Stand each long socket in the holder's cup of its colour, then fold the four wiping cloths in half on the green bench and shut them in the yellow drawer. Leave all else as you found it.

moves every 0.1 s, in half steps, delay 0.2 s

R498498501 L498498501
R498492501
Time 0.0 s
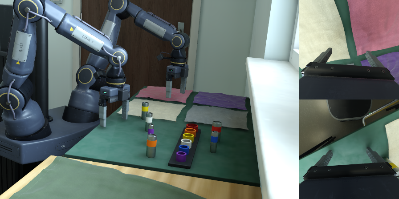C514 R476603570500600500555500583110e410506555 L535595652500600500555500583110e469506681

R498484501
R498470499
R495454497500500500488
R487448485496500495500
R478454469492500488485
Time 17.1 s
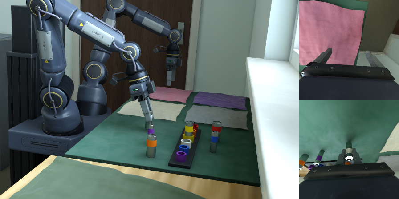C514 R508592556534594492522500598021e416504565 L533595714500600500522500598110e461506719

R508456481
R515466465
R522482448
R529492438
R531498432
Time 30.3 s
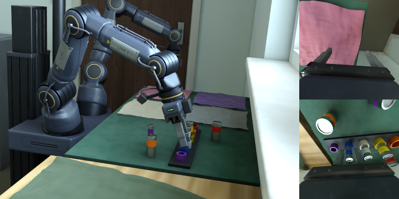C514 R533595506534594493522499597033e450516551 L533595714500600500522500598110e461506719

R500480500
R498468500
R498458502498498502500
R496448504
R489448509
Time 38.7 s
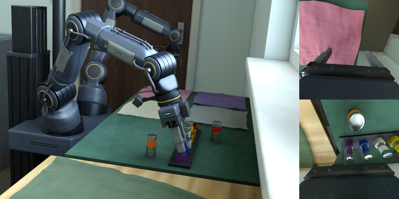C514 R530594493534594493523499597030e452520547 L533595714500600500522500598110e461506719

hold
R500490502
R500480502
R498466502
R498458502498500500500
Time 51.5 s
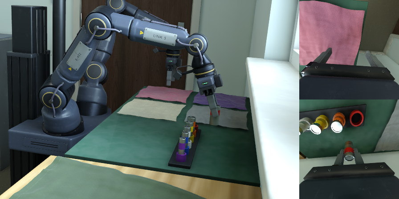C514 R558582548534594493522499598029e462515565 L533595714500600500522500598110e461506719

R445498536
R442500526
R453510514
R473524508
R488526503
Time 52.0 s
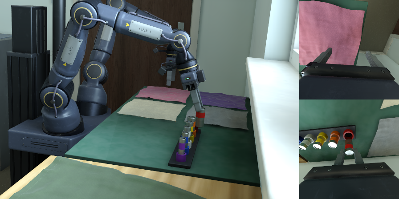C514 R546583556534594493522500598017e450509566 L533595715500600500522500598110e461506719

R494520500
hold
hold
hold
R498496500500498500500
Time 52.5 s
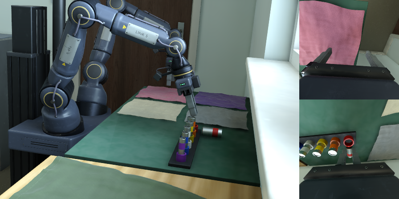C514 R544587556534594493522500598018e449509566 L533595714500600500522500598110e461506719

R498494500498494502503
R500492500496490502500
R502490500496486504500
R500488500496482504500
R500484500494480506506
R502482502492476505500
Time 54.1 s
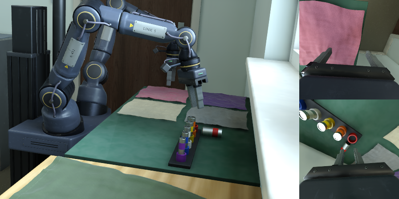C514 R546581556525597496453516587030e454512563 L533595714500600500522500598110e461506719

R502500500494466506503
R500498498492464505500
R500498498492466503500
R502500500494466504500
R502500498494464506503
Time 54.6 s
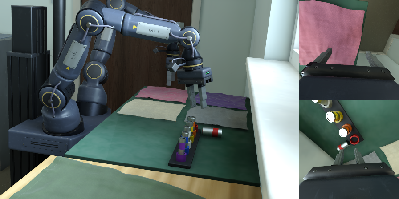C514 R547581556522598498428518567033e456514562 L533595714500600500522500598110e461506719

R502498498494466506500
R500498498492464505500
R500500498492464503500
R500500500494466506503
R502498500494466506500
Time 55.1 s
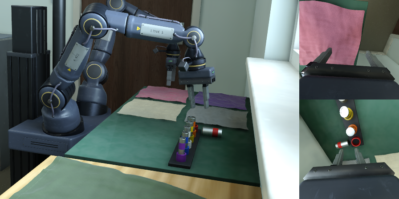C514 R548581556518598498409518538036e459516560 L533595714500600500522500598110e461506719

R502498498494464504500
R502500498494464504500
R502500498494466504503
R502502500496464506500
R502504500498464504500
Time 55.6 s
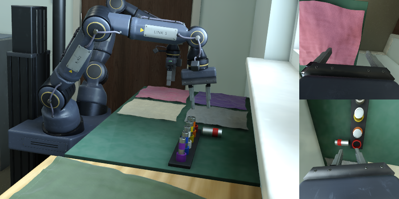C514 R549581556515599497401515506042e462518560 L533595714500600500522500598110e461506719

R502504498498466504500
R502504498498466504503
R502504500498464504500
R502504498498464504500
R502504498498464504500
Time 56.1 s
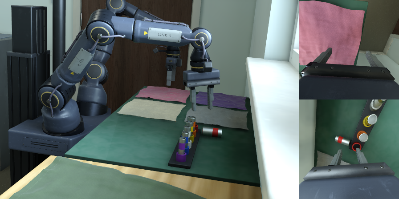C514 R550583555511599499404510473045e465521558 L533595714500600500522500598110e461506719

R504502500498464504503
R502504500498464504500
R502504500498464504500
R502504498498464504500
R502504498498464504503
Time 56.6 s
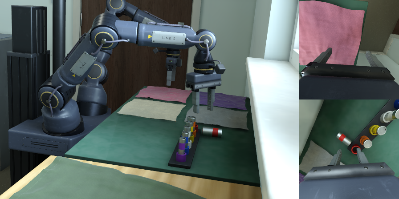C514 R551584555507600500418506443048e468524557 L533595714500600500522500598110e461506719

R502504498498464504500
R502504498498466504500
R504506496498466504500
R504512496498464504500
R504520496498464502500
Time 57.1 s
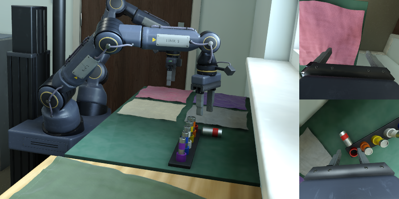C514 R552586555503600500441502419051e472527556 L533595714500600500522500598110e461506719

R504528496500464502500
R506532494500464504500
R510532495500466504500
R523530494500474502500
R535524489500484500500
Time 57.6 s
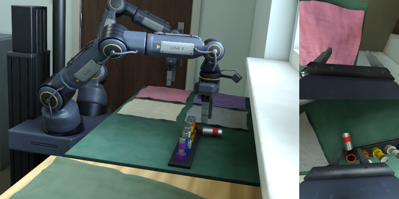C514 R555593554500600500471500404051e476532555 L533595714500600500522500598110e461506719

R541522489
R537520491
R522522496
R510526499
R502522498
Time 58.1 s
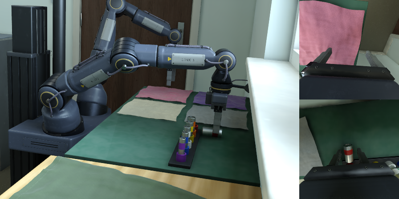C514 R564600551500600500478500402051e486542558 L533595714500600500522500598110e460506719

R498516498
hold
R498502500
hold
hold
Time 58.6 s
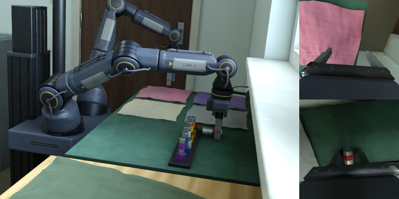C514 R564603551500600500478500403051e486543557 L533595714500600500522500598110e460506719

R498498500500500500460
R498498500500500500460
R498498502500500500460
hold
hold
R498498500500500500461
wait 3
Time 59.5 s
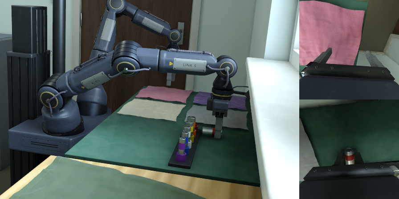C514 R564603551500600500478500403029e486543557 L533595714500600500522500598110e460506719

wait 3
R498496498
R498490498500500498500
R498484500
R498478502500500496500
R498474502500498496500
R498472500498498494500
R500474500499498490500
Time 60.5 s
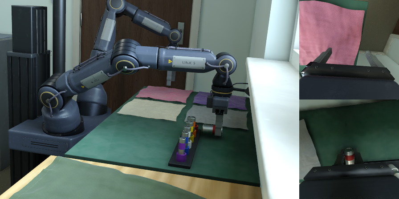C514 R564600551502600500478500402029e485541557 L533595714500600500522500598110e460506719

R498476502497498484500
R498478504495498482500
R498476504496496480500
R498476504496496478500
R496476504496496478500
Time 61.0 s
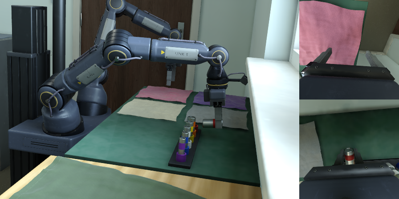C514 R565594552516599497481500402029e476533555 L533595714500600500522500598110e460506719

R498476504496494476500
R494480504498494478500
R494484502498494478500
R492486501498496478500
R490488501498496478500
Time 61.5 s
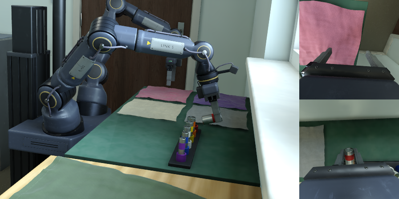C514 R564589552536593495485500401029e465524552 L533595714500600500522500598110e461506719

R490488501498494478500
R490486501498494478500
R490486503498494478500
R490486503498494478500
R490486501498494478500
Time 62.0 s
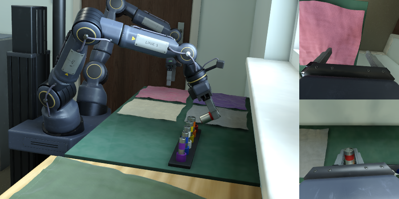C514 R562586553555583495490501400029e453518550 L533595714500600500522500598110e461506719

R490484501498494478500
R490486503498494478500
R488488503498494478500
R488490501500496478500e472492498
R486492503500496476500e474494498
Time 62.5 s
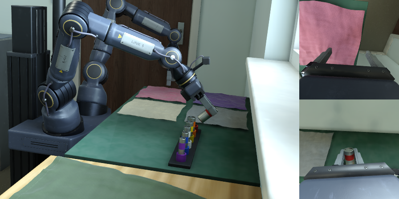C514 R559583553571570497496500400029e444515550 L533595714500600500522500598110e461506719

R486492505500496476500e477490506
R484494505500496478500e484482521
R485494507500496478500e493476540
R485494507500496480500e502474552
R486492505499496482500e506478551
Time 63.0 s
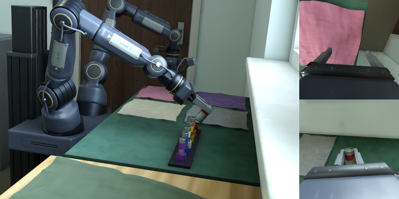C514 R556582554584554500499500400029e439510554 L533595714500600500522500598110e461506719

R486492505500498480500e505486535
R484492501500498478500e504492520
R484492501500498478500e505498508
R484492503500498476500e506502502
R484496503500498476500
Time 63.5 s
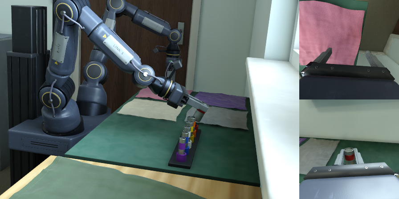C514 R552580556593537502502500400029e440507563 L533595714500600500522500598110e461505719

R486496503500498478500
R486496501502500478500
R484496501502500476500
R484496501500500476500
R486496501500500480500e532510504
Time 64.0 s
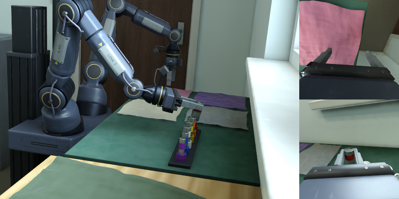C514 R549580556599516503503500400029e443508562 L533595714500600500522500598110e461506719

R488498501501500482500e535508509
R490496503501500484500e533510509
R492502501501500488500e530510506
R496508502e526510504
R498512500e520508502
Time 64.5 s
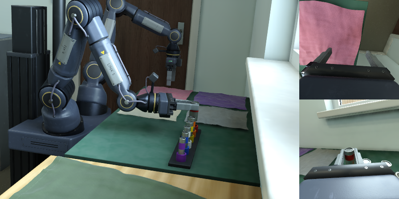C514 R546580556600501503503500400029e451510563 L533595714500600500522500598110e461506719

R498510500
R498506500500500498500
hold
hold
hold
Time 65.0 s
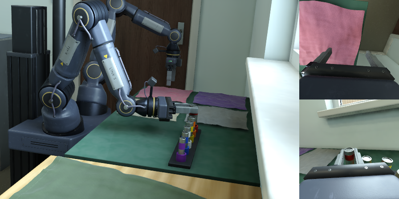C514 R546582556600500503503500400029e454512563 L533595714500600500522500598110e461506719

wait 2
R498502502
R498504502500502500500e509502509
R498506502e513502511
R498506500
R498508500
R498508500
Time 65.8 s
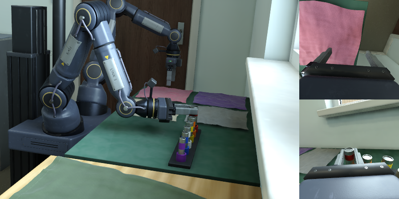C514 R546584557600500502502500400029e456512564 L533595714500600500522500598110e461506719

R498508500
R498508500
R498508500
R498508502
R498508500
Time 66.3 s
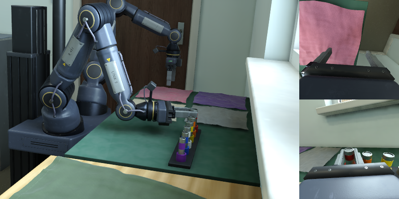C514 R546586557600500502502500400029e459514564 L533595714500600500522500598110e461506719

R500506500e513506507
R498504500e513504511
Re511502511
R498500500
hold
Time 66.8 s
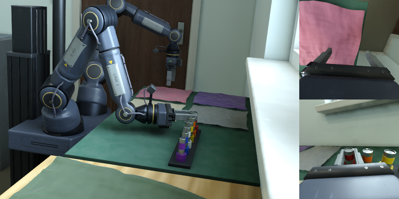C514 R546589557600500502502500400029e462515566 L533595714500600500522500598110e461506719

hold
hold
R498498500500500500510
hold
hold
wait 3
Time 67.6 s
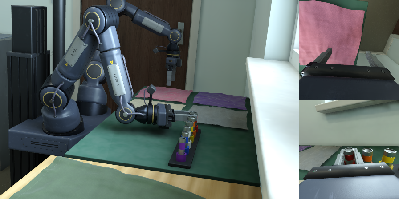C514 R546589557600500502502500400038e462515566 L533595714500600500522500598110e461505719

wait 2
R496494500e499498508 L498498498500502500500
R494490500e497494514 L496498496
R494482502e491490515 L497498492500504500500
R492478499e485486515 L497496490500506500496
R490472499e480482519 L495496488500510500500
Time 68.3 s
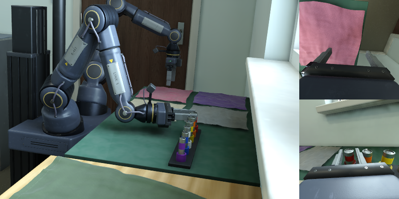C514 R545587557600500502502500400039e461514568 L533595714500600500524500597110e461506719

R488468501e474480522 L493496483500510500494
R486468505502500502500e461478515 L493496481500512500500
R483472507504502506500e446474504 L492496479500514500500
R483478511509502515500e432472499 L492494475500516498496
R483484517512500521503e424472498 L492494473500516498493
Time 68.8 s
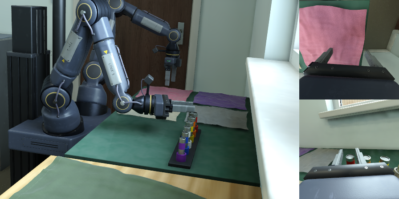C514 R542580557600502502502501400039e452508572 L531594709499600500533500594104e460505719

R480490521516500525500 L492494471500518500500
R478490522518502525505 L490496469500518500496
R478490522516500525500 L489496467500520500500
R478490522516500527500 L491494467500520500497
R478492522516500527500 L490494469500520500500
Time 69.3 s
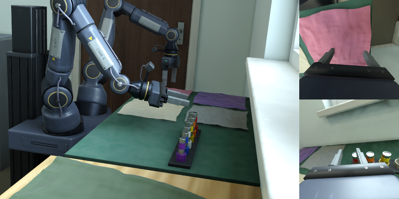C514 R537577563597523503499516401044e431503570 L529593701500600500549500587093e459505718

R478492524518502527500 L490494469500520500496
R480496521516508523500 L490494469500518500500
R482498519515512519500 L492494471500518500500
R487502515511508513500 L493496483498512500500
R493500508 L496498494
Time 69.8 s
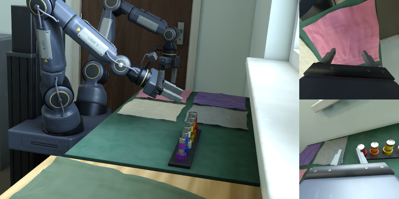C514 R532575568590544503489529405044e416504566 L527592693500600501563500577086e459505718

hold
hold
hold
hold
Re503498510
hold
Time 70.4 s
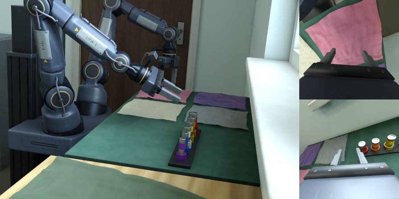C514 R532575569589546503488531406044e415504565 L527591692500600500565500576086e459505718

hold
Re503494516
hold
Re504494520
Re508492525
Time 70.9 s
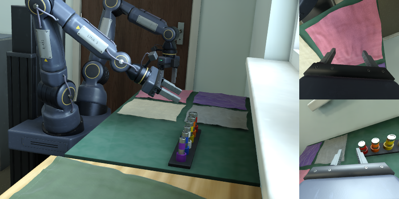C514 R532575569589546504488531406044e416503568 L527591692500600500565500576086e459505718

Re508492529
Re510492531
Re511492537
Re513492543
R498500502500502502500e513492545 L498498498500502500496
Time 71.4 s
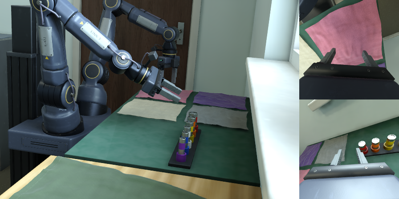C514 R532575569589546503488531406044e418501576 L527591692500600500565500576086e459505718

R491502509507508509500e498496528 L495496488500508500500
R487504517513514513500e479502488 L492494475500514500493
R482504521517518517500e466512443 L488494469500520500500
R482504521519518520500e470518425 L491494467500520500500
R482504523519518520500e482516442 L491494467500520500496
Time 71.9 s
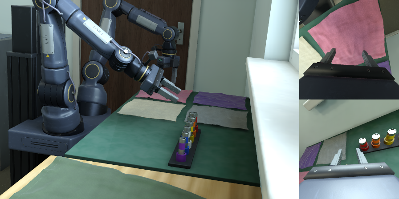C514 R530576572585553500476537410044e416501576 L526591688500600500572500570079e459505717

R482508525517518519500 L490494469500520500492
R482506525517518519500 L490494469500520500500
R482506525519518520500 L490496469500520500500
R482504527519518518500e505504488 L490498471500520500500
R482504523517518517500e505496512 L490498469500520500495
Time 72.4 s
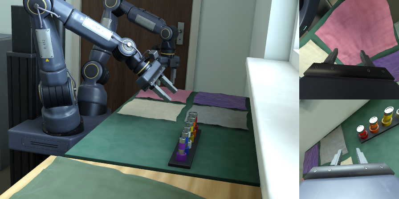C514 R525578578573568496455545423044e414503567 L524590680500600500583500555071e460505716

R480504523517518519500 L490500469500520500500
R482504525517518519500 L490502471500518498500
R482504527519518520500 L490502471500520498500
R480506527519518520500 L490502471498520500496
R480506525519518518500 L490504471498520500500
